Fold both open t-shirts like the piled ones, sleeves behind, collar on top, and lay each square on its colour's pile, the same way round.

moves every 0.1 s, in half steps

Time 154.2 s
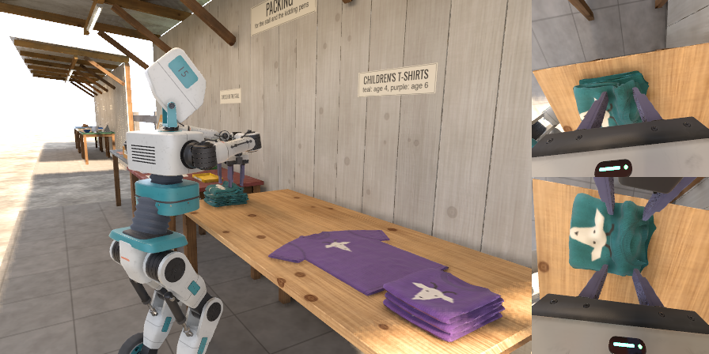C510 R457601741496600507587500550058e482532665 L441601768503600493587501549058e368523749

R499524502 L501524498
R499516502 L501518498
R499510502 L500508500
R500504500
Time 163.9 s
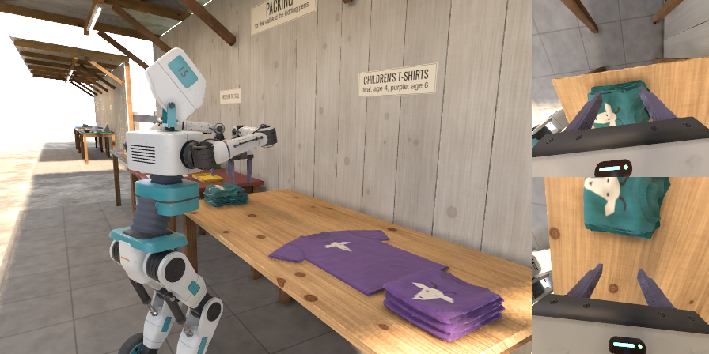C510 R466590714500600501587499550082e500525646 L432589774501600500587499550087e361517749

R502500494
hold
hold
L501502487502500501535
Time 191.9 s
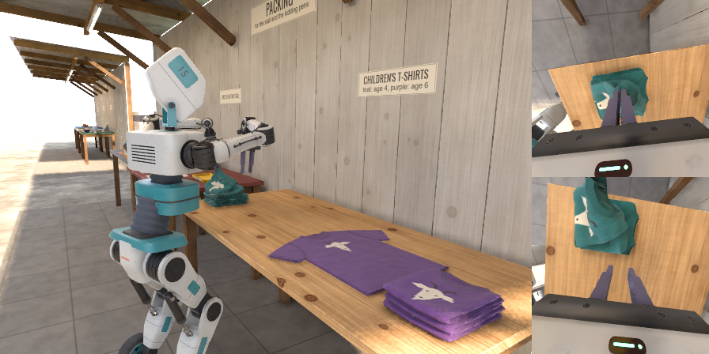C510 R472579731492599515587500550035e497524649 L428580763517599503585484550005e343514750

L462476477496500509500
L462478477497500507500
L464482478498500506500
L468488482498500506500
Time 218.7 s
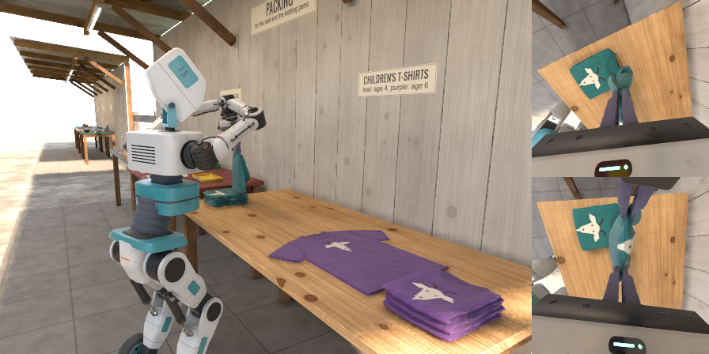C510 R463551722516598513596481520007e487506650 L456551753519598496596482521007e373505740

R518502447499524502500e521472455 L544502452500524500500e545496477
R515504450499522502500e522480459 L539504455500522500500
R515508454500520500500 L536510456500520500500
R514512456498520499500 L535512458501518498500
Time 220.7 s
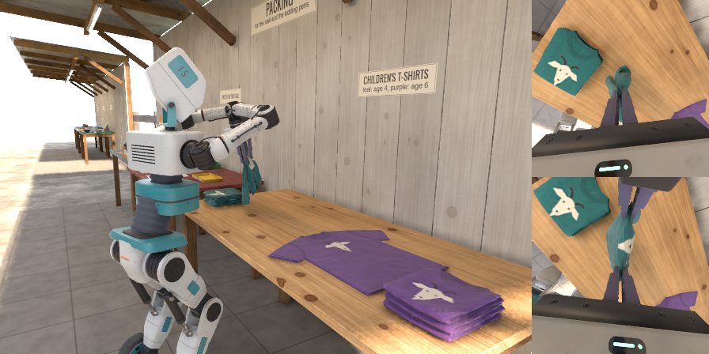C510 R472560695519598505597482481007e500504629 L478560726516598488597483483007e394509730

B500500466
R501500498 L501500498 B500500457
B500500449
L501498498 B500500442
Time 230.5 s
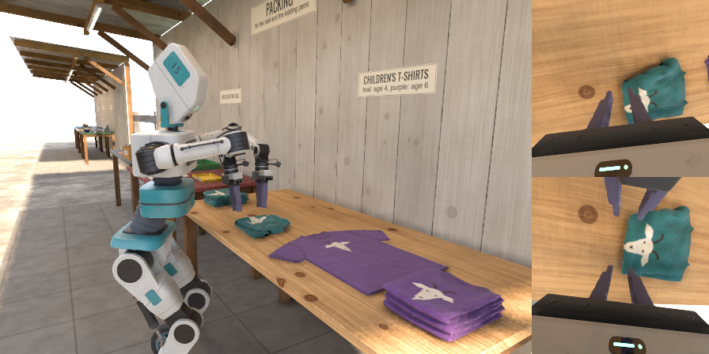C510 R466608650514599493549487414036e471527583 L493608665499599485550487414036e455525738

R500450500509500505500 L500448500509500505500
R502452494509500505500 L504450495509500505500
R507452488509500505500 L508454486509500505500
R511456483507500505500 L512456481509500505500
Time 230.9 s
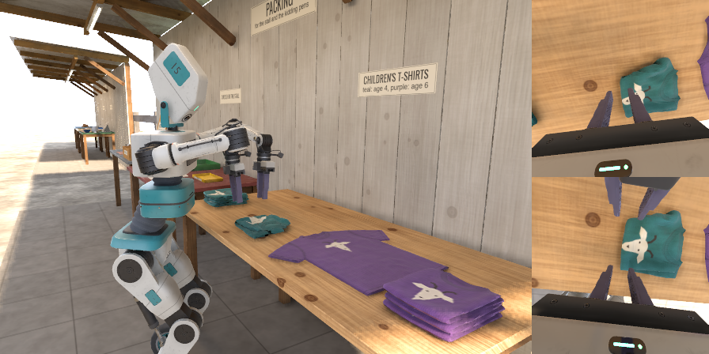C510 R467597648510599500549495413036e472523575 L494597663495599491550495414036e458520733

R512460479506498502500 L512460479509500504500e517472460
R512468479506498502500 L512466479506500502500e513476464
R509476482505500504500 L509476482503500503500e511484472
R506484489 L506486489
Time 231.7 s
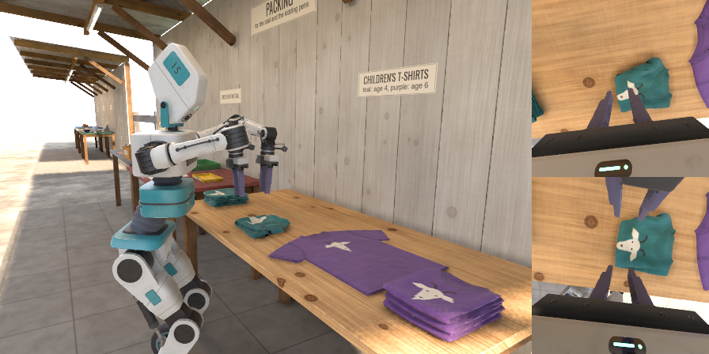C510 R470590643508600504550500413036e471520566 L497590659493600495550500413036e461514725

R515502472498500499500 L519502479
R525504456 L524504466
R530506449498500499500 L531508458
R533510440497500501500 L537512452501502498500
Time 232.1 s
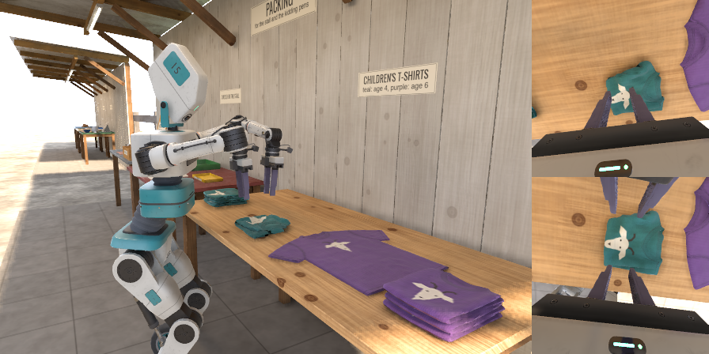C510 R475591633508600503550498413040e471521558 L503591651493600496550501413042e465515717

R536514434496500500500 L538518450
R537520437 L537522452501500496500
R534524444496500499500 L534526455
R528526449494500500500 L529528462
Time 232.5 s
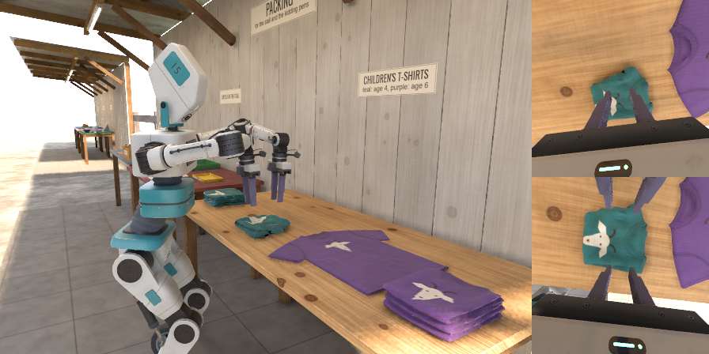C510 R483596620508600500550496413040e469525546 L511597640494600498549501413042e471519703

R527528452 L527532468499500497500
R524530460496502500500 L523534472500500496500
R520534465496502500500 L519534477501500496500
R518540470494500498500 L515542482
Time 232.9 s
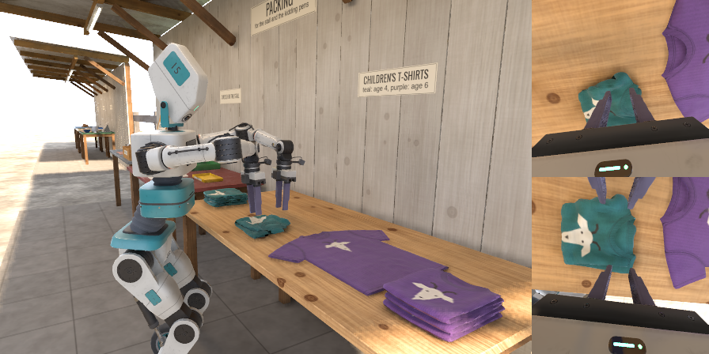C510 R488603611508600496549493413040e468528540 L516604635496600498549501413042e473524695

R516546476494500498500 L515548484501500498500
R510552480 L511550489
R508550486496500499500 L507548492501500498500
R505542491 L504538495
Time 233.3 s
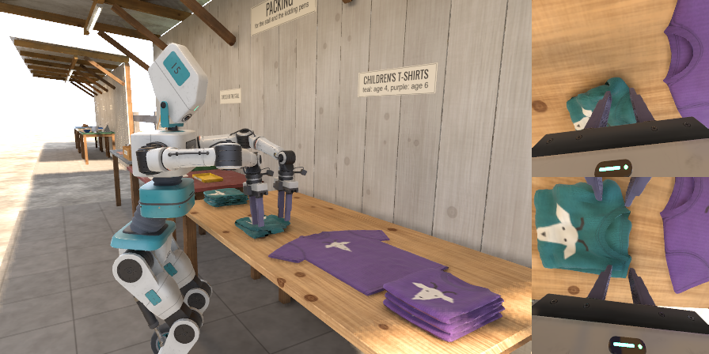C510 R491614607509599493549490414040e468534539 L518615632496600499549501413042e474530690

R504530495498500499500e502506505 L503526499501500498500
R501516496 L503514499
hold
hold
hold
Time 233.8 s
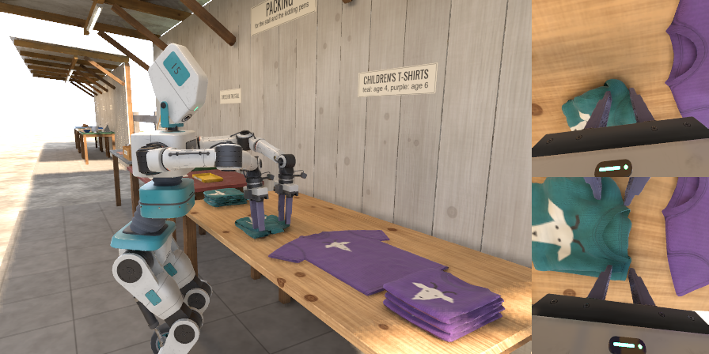C510 R491617606509599493549489414040e468534540 L518618632497600499549501413042e474533689

R499502502 L499502502
R500508500 L500510500
R500512500 L500518500
R500510500 L500520500
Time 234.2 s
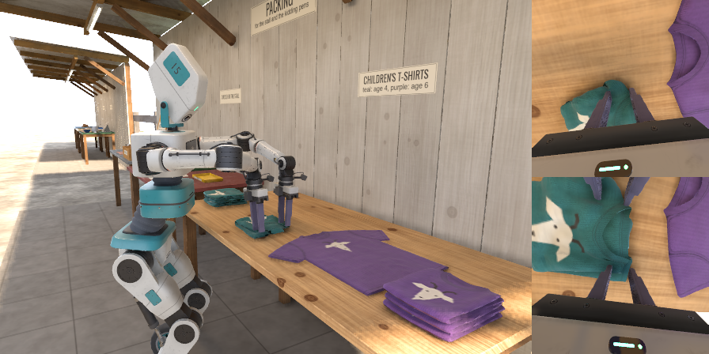C510 R491619606509599493549489414040e468535540 L518620632497600499549501413042e475534689

R500506500 L500518500
R500508500 L500518500
L500514500
L500510500
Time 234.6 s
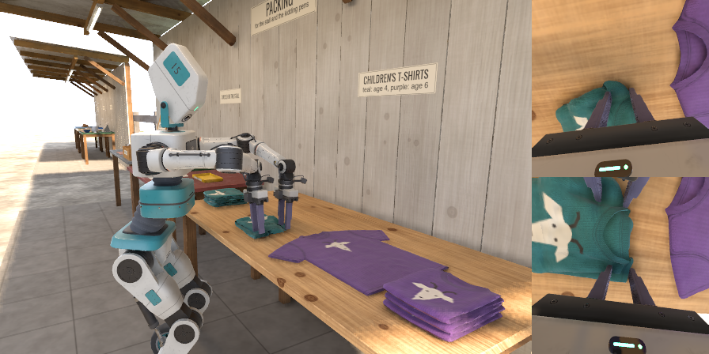C510 R491620606509599493549489414040e468536540 L518624632497600499549501413042e475536689

hold
R500502500
hold
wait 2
R500502500
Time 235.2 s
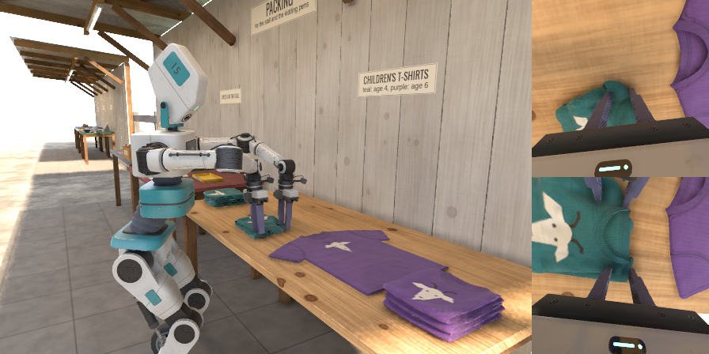C510 R491621606509599493549489414040e468536540 L518624632497600499549501413042e475536689

L500504500498500499500
hold
hold
R500502500
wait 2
R502502501
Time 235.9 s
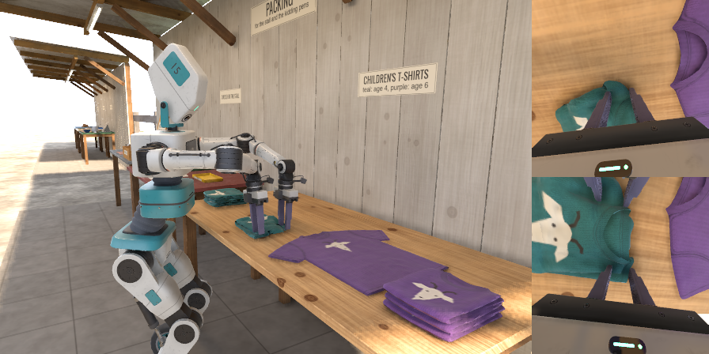C510 R491621606509599493549489414040e468536540 L518624632497600499549500413042e475536689

hold
R500502500
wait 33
R500502500502500501500 L500504500502500501500
R499504502503500503500 L500504500504500501500
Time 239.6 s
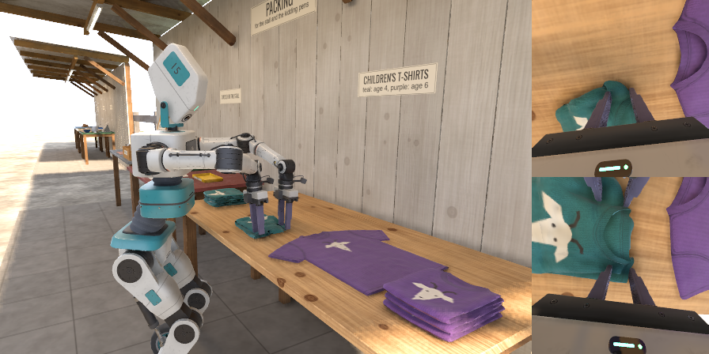C510 R491621606509599493549490414040e468537540 L518624632497600500549501413042e475536689

R499504502503500503500 L499504502506500502500
R499502502504500501500 L497504503505500504500
R499502502 L497504503505500504500
R499502502
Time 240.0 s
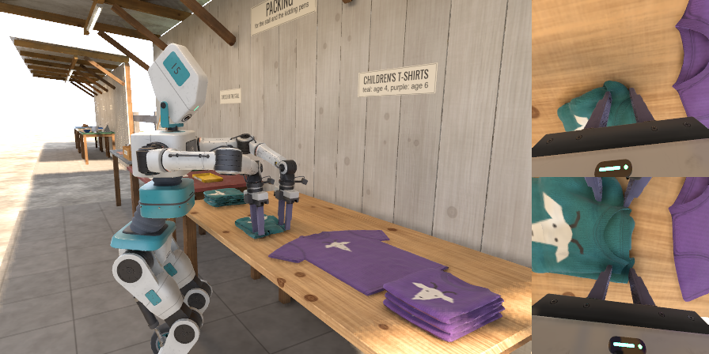C510 R490622607507600496549493413040e468538539 L518624633494600504549506413042e475537685

L499504502502500501500
hold
hold
R500502500500500500490 L499504502500500500490
R500502500500500500490 L499504502500500500490
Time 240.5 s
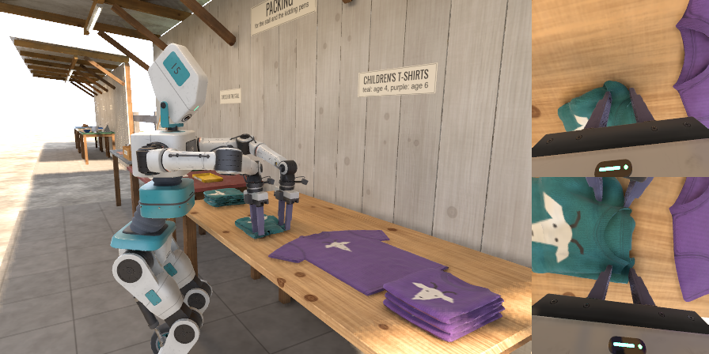C510 R490622607507600496549493413040e468538539 L518624633494600504549507413042e475537685

R500502500500500500490 L499504502500500500490
L499506502500500500490
R500502500500500500490 L500506500500500500490
R500502500500500500490 L500504500499500502490
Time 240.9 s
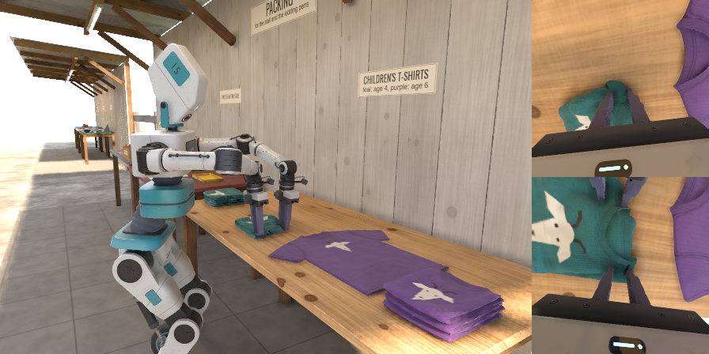C510 R490622607507600496549493413027e468538539 L518624633495600505549507413033e475537685

R503502499499500502490 L500506500499500502490
R503502499499500502490 L498506499500500500490
R500502500500500500492 L498506499498500499490
R500502500500500500495 L500506500498500499490
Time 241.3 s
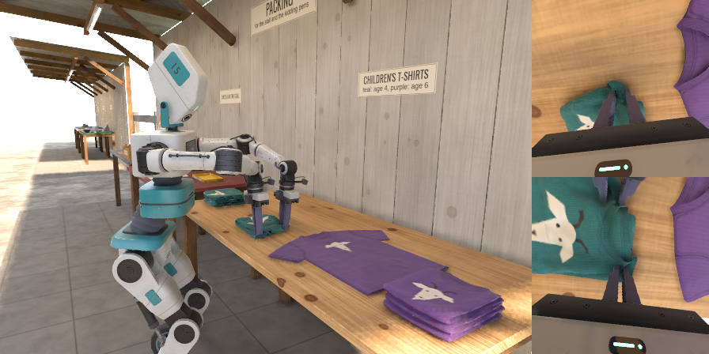C510 R490622607507600496549493413008e468538539 L518624633494600505549507413023e475537685

hold
L501508498500500500493
R500504500 L501506498500500500493
L498506499499500502493
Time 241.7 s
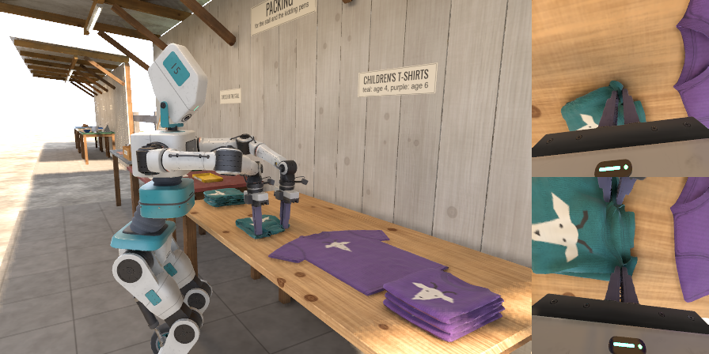C510 R490623607506600496549493413003e468538539 L518624633494600505549507413006e475537685

hold
L498508499
hold
hold
R503504499
hold
R500502500
R500502500
L500506500
hold
L498508499
R500504500
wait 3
L500506500
hold
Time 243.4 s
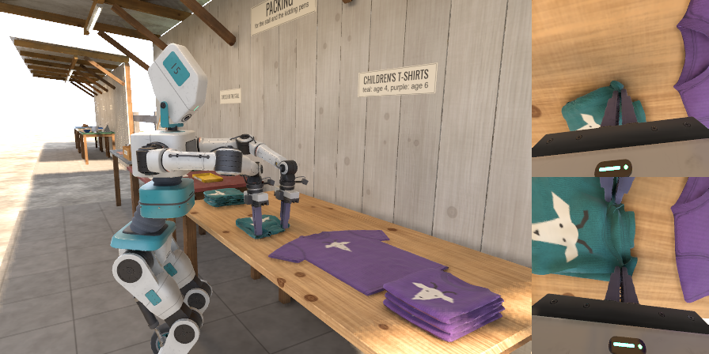C510 R490623607507600496549493413003e468538539 L518624633494600505549507413006e475537684

hold
hold
hold
L498508499
hold
hold
L500506500500500500500
hold
hold
L498508499
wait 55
R500496500 L498498499497500501500
R500486500502500501500 L498488499496500500500
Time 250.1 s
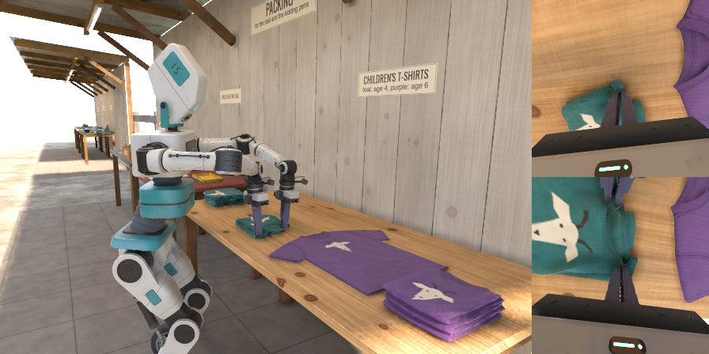C510 R490623607506600496549493413003e468538539 L518624633494600504549507413006e475536685

R497478501504500500500 L497480501496500500500
R496472505 L495472502496500500500
R492466510502500501500 L492466505494500500500
R491462514504500501500 L492462510494500500500
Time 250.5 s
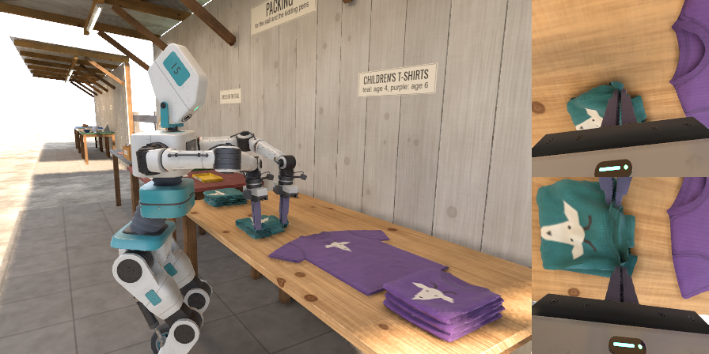C510 R489616608506600498549495413003e467535538 L517618633494600500549503413006e474533690

R489458517 L491458512494500498500
R484456520 L487458512494500498500
R481454527501500498500 L485456518494498500500
R479452533 L482454525496498500500
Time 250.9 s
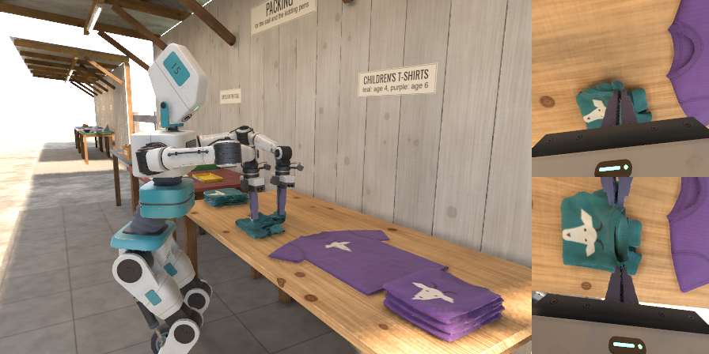C510 R486607613507600500549496413003e468531539 L514608637496600496550498413006e473527699

R474450539501500498500 L480454531496500500500
R470452544499500497500 L476456536496500500500
R469456548 L474460539496500500500
R470460551 L474464541
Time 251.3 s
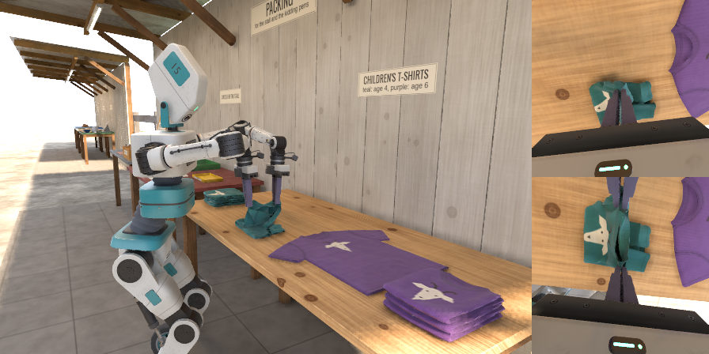C510 R480596622509600499549495413003e469525548 L509598644497600492550495413006e469521711

R467466552498500499500 L471470542498500499500
R466470556 L470474544496500499500
R465474557498500499500 L469476548
R465478557498500499500e499474564 L469480548497500501500
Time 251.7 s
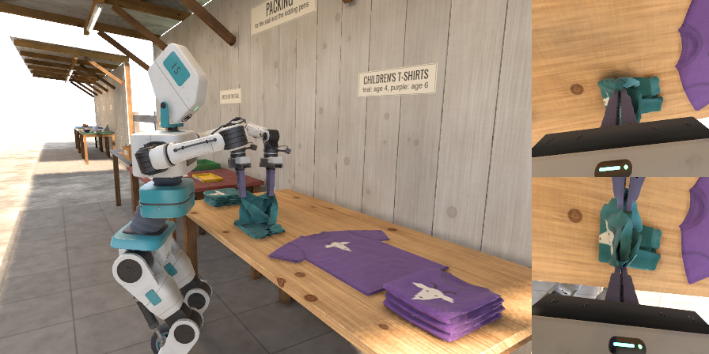C510 R472589635509600498549493413003e471520561 L502592654498599490550492414006e463517724

R470482551 L471484542
R472486545498500499500 L475488538500500500500
R480490535 L482494530500500500500
R486494527 L487496523
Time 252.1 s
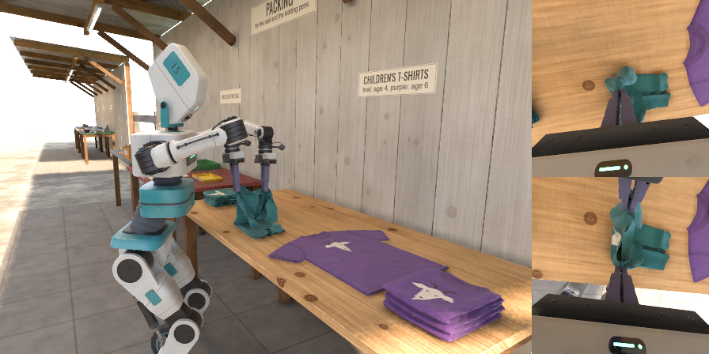C510 R466585645510599496549492413003e470516573 L497589663498599488550491414006e457517733

R492498514 L491498512
hold
hold
R501500498
